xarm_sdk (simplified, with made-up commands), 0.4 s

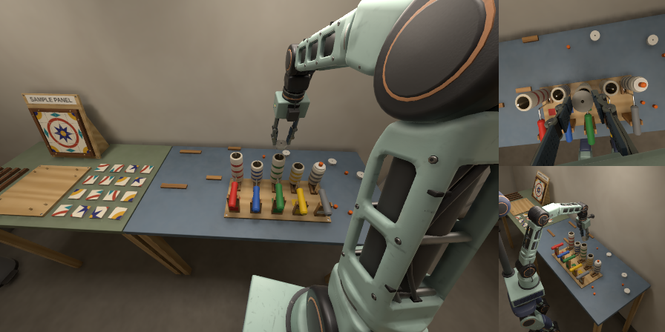R 537 137 289, 16 5 -99, 27 -96 0, 43. Base. Camera -1 152 675, 68 14 -72, 21 -98 0
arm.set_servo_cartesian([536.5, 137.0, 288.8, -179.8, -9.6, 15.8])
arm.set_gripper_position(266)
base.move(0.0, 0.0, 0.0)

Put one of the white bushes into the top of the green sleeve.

arm.set_servo_cartesian([536.8, 135.6, 260.1, -179.9, -10.1, 15.8])
arm.set_gripper_position(199)
base.move(-0.2, -0.2, 0.0)
